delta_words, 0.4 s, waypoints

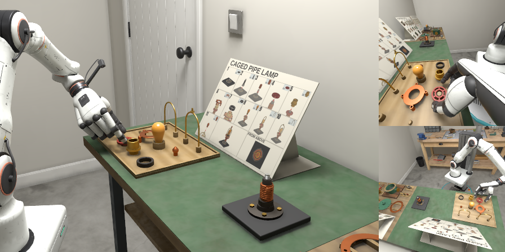R -231 506 1302, 59 80 12, 19 1 -98, 42, tips 21 23 177, 21 111 179, 9 62 106, -14 57 94, -31 56 85. Camera 554, 0 35 94, 100 1 0

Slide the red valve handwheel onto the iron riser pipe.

R right 3 down 19 away 1 tipaway 0t500500500m500500500r500500500l500500500
